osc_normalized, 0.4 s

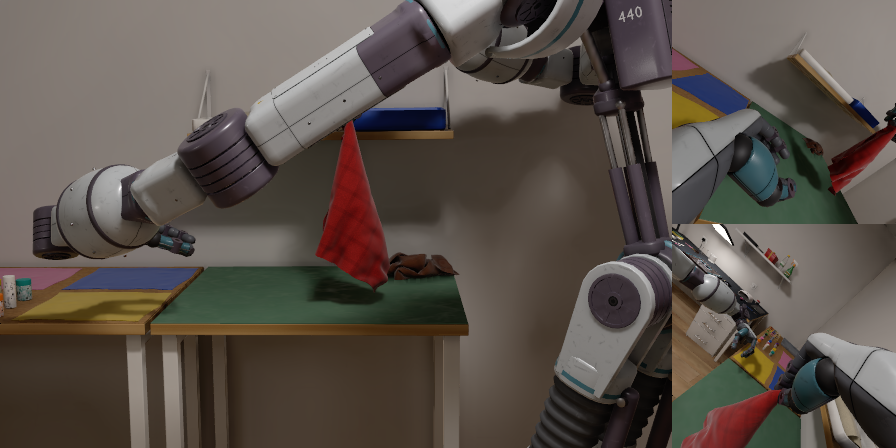R 568 -11 1136, 30 9 -95, 66 70 28, 0, tips 19 51 153, 30 63 155, 6 60 154. L 701 296 905, -57 -76 -31, -80 60 0, 35, tips 21 -30 153, 30 -85 155, 6 -86 155. Base. Camera -784 1398 1202, 69 -71 -14, -72 -70 -1

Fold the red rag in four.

[0.048, 0.082, -0.162, 0.000, -0.001, 0.049, 1.00, 0.000, 0.000, 0.000, 0.000, 0.000, 0.000, 0.000, 0.000, 0.000, 0.000, 0.000, 0.000, 0.000, 0.000, 0.000, 0.42, 0.000, 0.000, 0.000, 0.000, 0.000, 0.000, 0.000, 0.000, 0.000, 0.000, 0.000, 0.000]
